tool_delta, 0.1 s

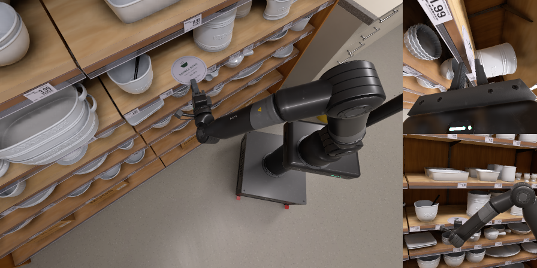R -29 623 460, -25 3 97, 0 -100 3, 23. Camera 624, 0 93 37, 100 0 0

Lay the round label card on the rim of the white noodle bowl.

R500500500500500500477
